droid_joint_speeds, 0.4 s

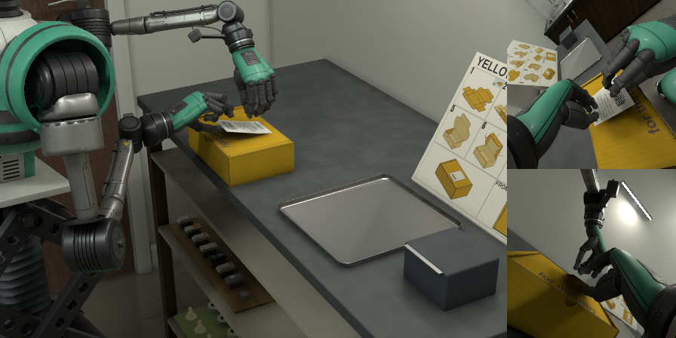R joints -2 19 -41 127 -75 -58 67, 464 -98 934, 81 -22 -54, 55 -3 83, 22, tips 15 28 125, 24 65 125, 6 64 125, -10 41 66, -21 39 60. L joints 81 5 -68 58 93 -76 -53, 538 -99 935, 1 3 -100, 16 99 3, 4, tips 15 -37 124, 21 -56 126, 4 -56 125, -12 -57 122, -27 -59 109. Torso joints 250. Base. Camera -538 -1496 1679, 55 71 -45, 78 -63 -3

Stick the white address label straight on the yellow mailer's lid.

[0.00, -0.02, 0.02, 0.03, 0.10, -0.01, -0.08, 0.77, 0.000, 0.000, 0.000, 0.000, 0.000, 0.000, 0.000, 0.000, 0.000, 0.000, 0.000, 0.000, 0.000, 0.000, 0.000, -0.03, -0.10, -0.13, -0.14, 0.02, 0.10, -0.07, 0.95, 0.000, 0.000, 0.000, 0.000, 0.000, 0.000, 0.000, 0.000, 0.000, 0.000, 0.000, 0.000, 0.000, 0.000, 0.000, -0.001, 0.000, 0.000, 0.000]
